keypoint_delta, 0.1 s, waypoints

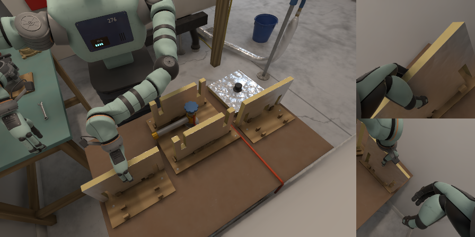R -456 475 269, 0 100 0, 52 0 -85, 36, tips 12 15 105, 18 64 105, 3 64 105. L -216 605 209, 0 100 0, -50 0 87, 28, tips 13 -19 104, 18 -60 105, 3 -59 105. Base. Camera 725, -5 81 58, 100 6 0

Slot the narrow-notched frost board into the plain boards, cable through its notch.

R500500500498500504503500496t500500500i499501500m500501500 L500499499504501496496501508t501495500i500502500m500502500 B500500500
